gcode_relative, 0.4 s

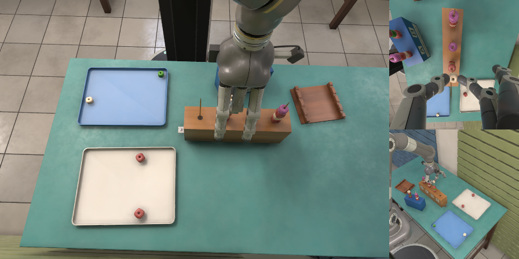R 513 228 1033, 5 0 -100, 99 13 5, 15, tips 0 -22 175, 30 95 177, 0 17 177, -30 95 176. Base. Camera 797 184 1512, -36 -5 -93, -17 98 1

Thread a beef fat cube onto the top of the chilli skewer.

G91 G1 X-2.2 Y-1.2 Z-42.5 A0.0 B0.0 C0.0 S0.6
M100 (thumb) 0.0 -1.2 0.2
M100 (middle) 0.0 2.8 1.8
